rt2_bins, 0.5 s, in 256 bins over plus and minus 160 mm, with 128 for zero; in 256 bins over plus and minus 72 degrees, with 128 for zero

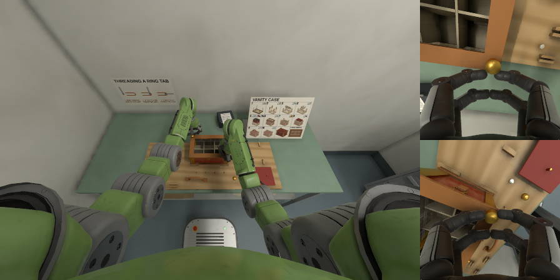R 492 -92 133, -4 5 -100, -88 -48 1, 17, tips 18 -14 129, 18 19 130, -18 7 127, -18 -7 127. L 664 113 134, 8 1 -100, -14 99 0, 10, tips 18 13 129, 18 -12 129, -18 -7 127, -18 7 126. Base. Head 0 56. Camera 109 -2 877, 56 0 -83, 0 -100 0

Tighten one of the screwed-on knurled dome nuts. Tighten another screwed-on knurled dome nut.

0 126 126 128 128 127 132 251 128 128 128 128 129 128 128 129 128 128 127 128 134 130 132 128 126 134 230 128 130 130 128 124 131 128 124 130 128 132 130 128 128 128 128 128
